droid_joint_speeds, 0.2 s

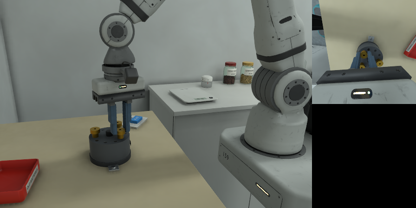R joints 7 13 124 0 43 -110, 465 -52 88, 1 0 -100, 98 21 0, 21. Torso joints 484. Base. Camera 552 519 343, -28 -90 -32, -96 29 1

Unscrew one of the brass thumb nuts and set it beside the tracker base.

[0.01, 0.02, -0.02, 0.00, 0.03, -2.21, 0.90, 0.000, 0.000, 0.000, 0.00]
